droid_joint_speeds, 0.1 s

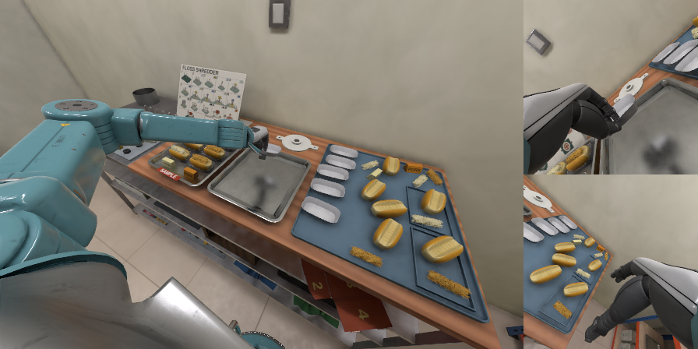R joints 76 57 -31 122 67 -106 45, 482 -299 272, 0 0 -100, 100 0 0, 96, tips 15 -12 123, 21 106 124, 4 106 125. L joints 98 63 -101 111 28 -55 80, 606 315 112, 32 4 -95, -94 -11 -32, 0, tips 16 -39 124, 21 -53 125, 4 -53 125. Torso joints 256. Base. Head 32 44. Camera 158 43 495, 61 38 -69, 52 -85 0

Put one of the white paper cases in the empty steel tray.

[0.00, 0.00, 0.00, 0.01, 0.00, 0.00, 0.00, 0.00, 0.000, 0.000, 0.000, 0.000, 0.000, 0.000, 0.000, 0.000, 0.000, -0.26, 0.00, 0.04, -0.61, -0.24, 0.59, 0.00, 1.00, 0.000, 0.000, 0.000, 0.000, 0.000, 0.000, 0.000, 0.000, 0.000, 0.000, 0.000, 0.000, 0.00, 0.00, 0.00]
